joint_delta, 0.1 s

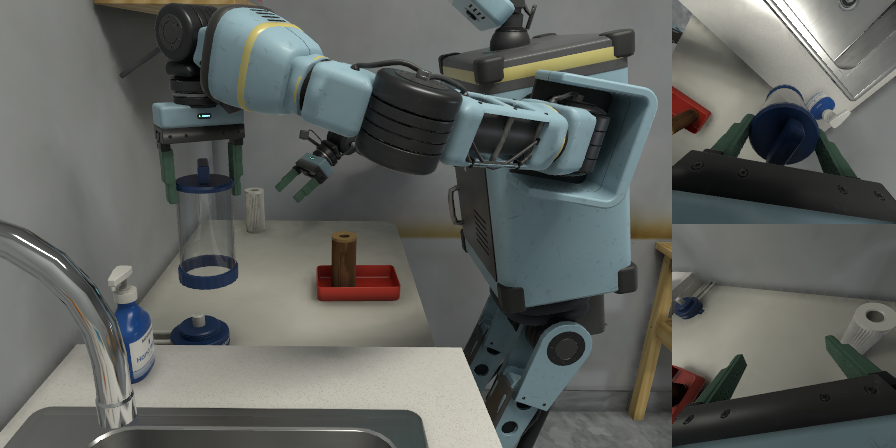R joints 22 71 -22 121 -120 39 12, 478 -324 999, 69 39 -61, 48 -88 -1, 110. L joints 111 42 -81 75 -87 106 154, 545 310 1174, 1 -1 -100, 87 50 0, 80. Torso joints 501. Base. Camera 366 1025 1369, -1 -95 -32, -100 1 1

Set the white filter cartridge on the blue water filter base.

R514493508444459511558500 L498499499498500499499490 T501 B500500500
